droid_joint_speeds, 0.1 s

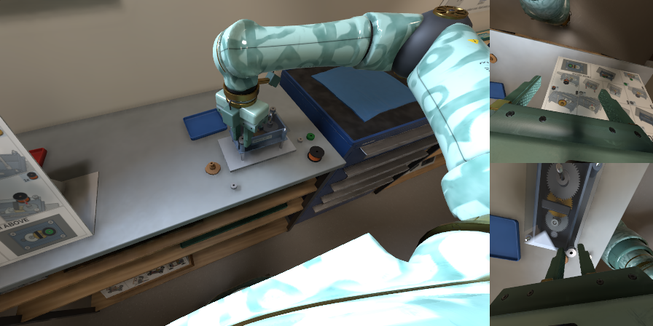R joints 105 36 -94 109 125 -105 -13, 472 -135 926, 0 0 -100, -87 -49 0, 25. L joints 147 69 -108 115 164 -132 95, 402 337 1106, 0 -1 -100, 1 100 -1, 110. Torso joints 256. Base. Head -21 55. Camera 168 -26 1279, 53 -20 -82, -36 -93 0

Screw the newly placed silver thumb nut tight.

[-0.30, 0.01, 0.37, 0.01, 0.03, -0.37, -2.04, 0.78, 0.00, 0.01, 0.00, 0.00, 0.00, 0.00, 0.00, 0.00, 0.000, 0.000, 0.000, 0.00, 0.00, 0.00]
